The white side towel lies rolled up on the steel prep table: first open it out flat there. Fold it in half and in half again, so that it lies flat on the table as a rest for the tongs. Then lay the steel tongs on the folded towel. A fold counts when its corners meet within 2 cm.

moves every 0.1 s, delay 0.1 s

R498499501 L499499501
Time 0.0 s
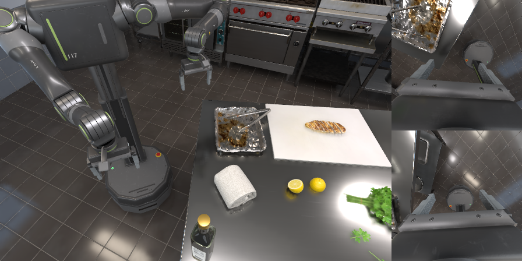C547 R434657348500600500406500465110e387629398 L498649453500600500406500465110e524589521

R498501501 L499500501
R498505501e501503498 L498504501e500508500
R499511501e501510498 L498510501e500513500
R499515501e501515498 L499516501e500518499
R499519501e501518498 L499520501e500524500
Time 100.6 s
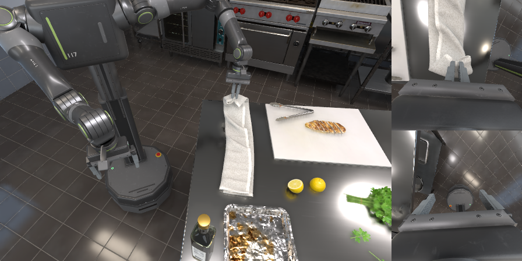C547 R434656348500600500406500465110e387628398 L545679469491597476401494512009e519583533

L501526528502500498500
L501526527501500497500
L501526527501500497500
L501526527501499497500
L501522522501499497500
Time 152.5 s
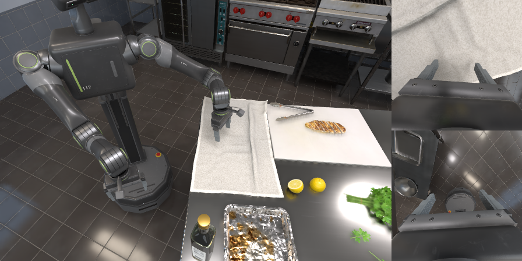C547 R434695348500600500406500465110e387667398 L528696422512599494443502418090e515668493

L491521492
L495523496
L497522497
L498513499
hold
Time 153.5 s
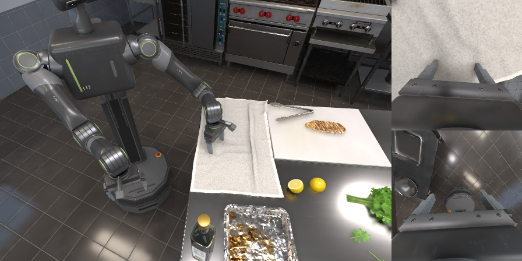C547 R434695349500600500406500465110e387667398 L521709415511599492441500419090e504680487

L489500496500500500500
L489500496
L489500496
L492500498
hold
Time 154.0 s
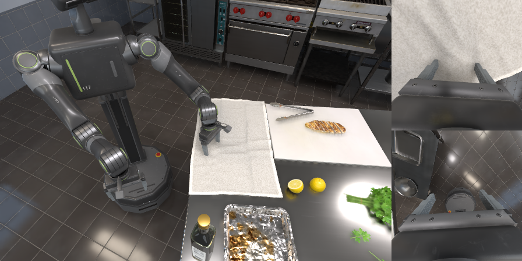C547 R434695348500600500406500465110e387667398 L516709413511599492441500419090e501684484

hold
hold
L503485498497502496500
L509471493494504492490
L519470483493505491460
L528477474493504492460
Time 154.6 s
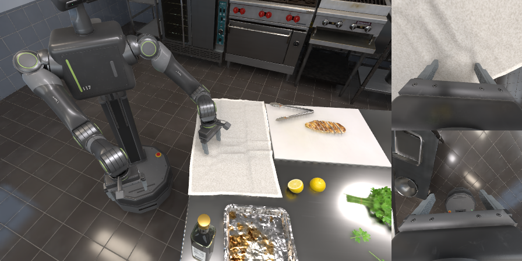C547 R434695348500600500406500465110e387667398 L518703411516598487438500421090e503682483

L534483469493503492460
L537487466493503492500
L538489466493503492500
L537490466492503491500
L537493466492502491460
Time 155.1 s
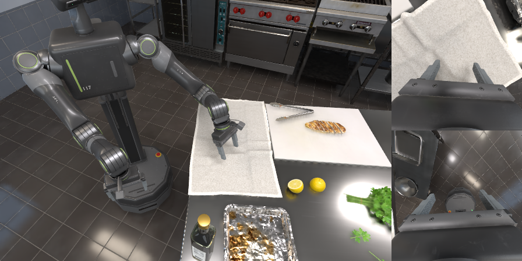C547 R434695348500600500406500465110e387667399 L537694394529592473433499426074e507675473

L538498466492502492472
L538502466492502492500
L538504466492502491500
L537505466492502491500
L537506466492502492500
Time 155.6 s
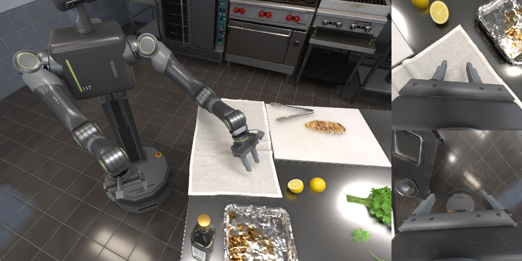C547 R434695348500600500406500465110e387667399 L559694374541582460430499429040e507671461

L537506466491502492500
L534505469492501492500
L520502482495501494500
hold
hold
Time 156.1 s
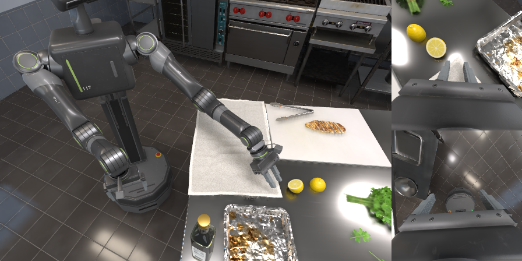C547 R434695348500600500406500465110e387667399 L577697358549570448428500431032e506662446

hold
hold
hold
L499499499
L499500499
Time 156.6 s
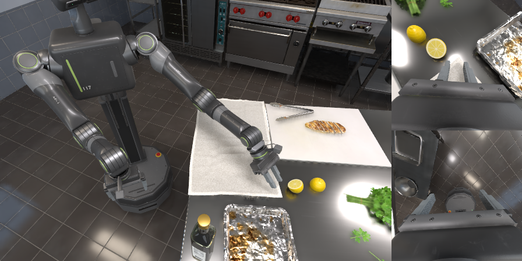C547 R434695348500600500406500465110e387667399 L577697358550569448428500431032e506662446

hold
hold
L499505497
L501512494499499499500
L501514494
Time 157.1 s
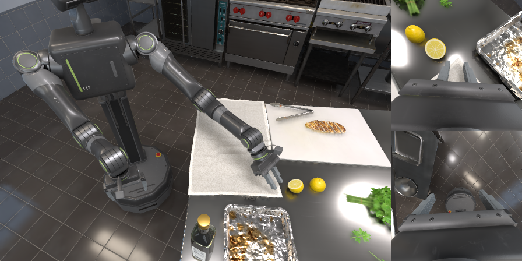C547 R434695348500600500406500465110e387667399 L578699357550569448428500431032e506661444

L501513495
L500513497
L499510500
L498504502
L497501503
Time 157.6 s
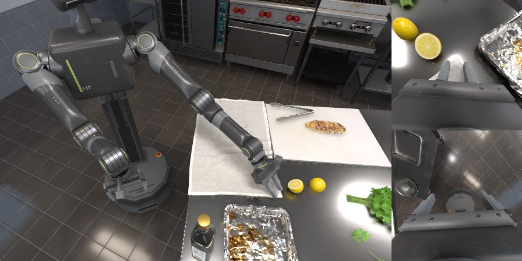C547 R434695348500600500406500465110e387667399 L579707353551568448428500430032e503656437

L497501503500500500500
hold
L497501503500500500490
L497500503500500500490
L496500503501500500490
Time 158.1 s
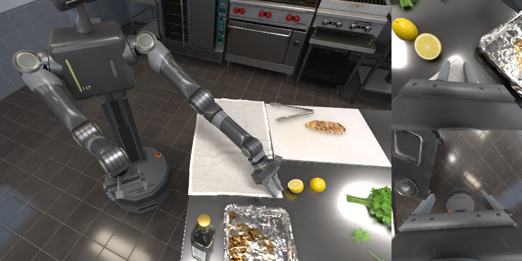C547 R434695349500600500406500465110e387667399 L580707353551568447428500431032e503656437

hold
L497501503500500501490
L497501504500500501490
L497500504500500500491
L497501504501500500494
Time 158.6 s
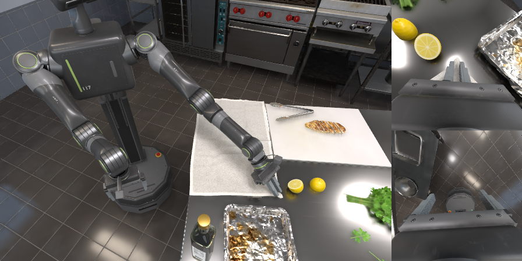C547 R434695348500600500406500465110e387667399 L580707353551568447428500431009e503656437

L497501503501499501495
hold
L496501503
hold
hold
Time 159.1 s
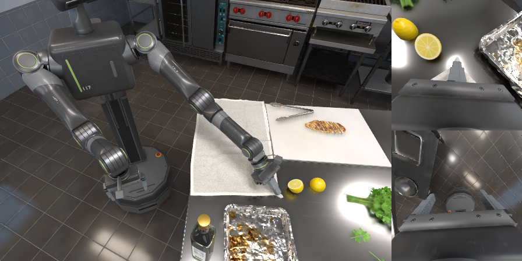C547 R434695348500600500406500465110e387667399 L580707353551568447428500430000e503655436

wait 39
L497498502500500500500
hold
hold
hold
L497497502
hold
hold
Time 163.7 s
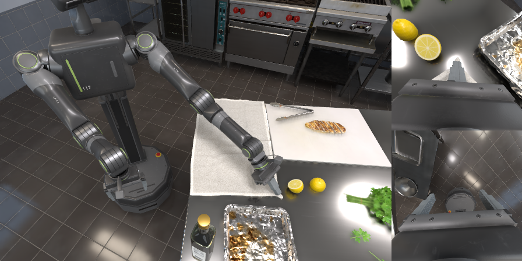C547 R434695348500600500406500465110e387667399 L580707353551568447428500430000e503655436

L496498503
hold
L497498503500500500528
hold
hold
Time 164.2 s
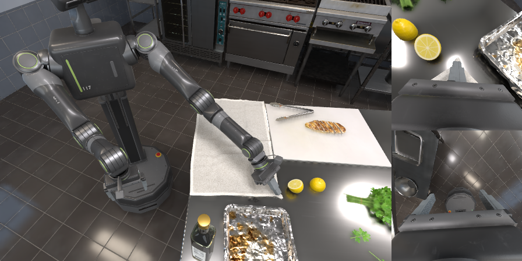C547 R434695348500600500406500465110e387667399 L580707353551568447428500430000e503655436

hold
hold
hold
hold
hold
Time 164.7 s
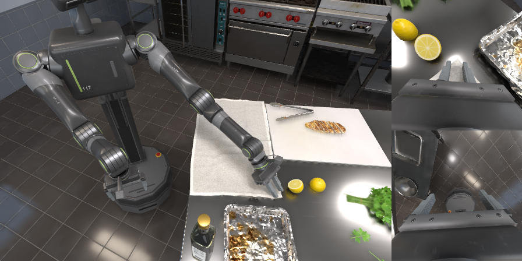C547 R434695348500600500406500465110e387667399 L580707353551568447428500430028e503655436

L494493504500499500500
L491484507501496500500
L490478508501491500500
L491476505501488501500
L492478502501486502500
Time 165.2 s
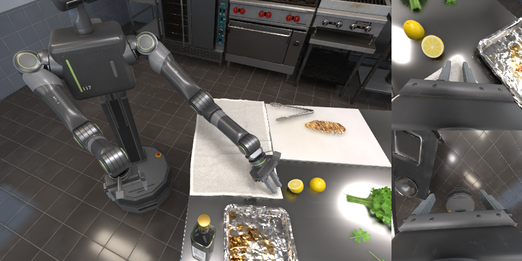C547 R434695349500600500406500465110e387667399 L577701355555569453435500424028e503661440

L493479501501485502500
L494479501501484502500
L494478502501484501500
L494482502501488501500
hold
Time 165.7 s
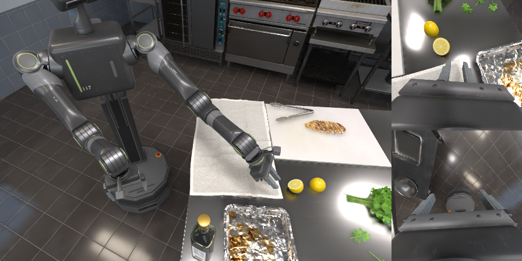C547 R434695348500600500406500465110e387667399 L574690355564572472459500409028e500656434

L498497502
hold
hold
hold
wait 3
R498501501 L498501502
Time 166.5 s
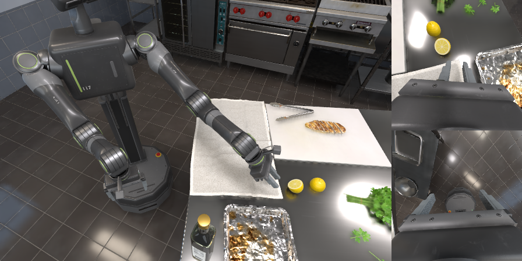C547 R434695348500600500406500465110e387667399 L574689355564572473461500408028e500655432

R498508501e500506497 L498507502e499504495
R499516501e500514497 L498515502e499512495
R499521501e500518497 L498520501e498516495
R499520501e500518497 L498519501e498515495
R498517501e500516497 L498516502e499514495
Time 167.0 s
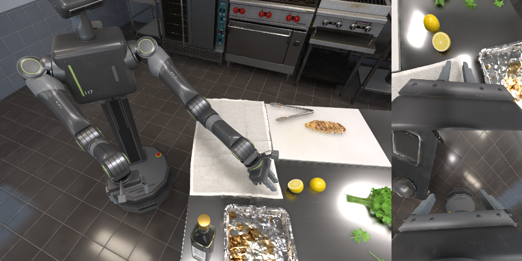C547 R434703348500600500406500465110e387673399 L574697355564572473461500408028e500661432

R498509501e501510496 L498508502e499508495
hold
hold
hold
hold
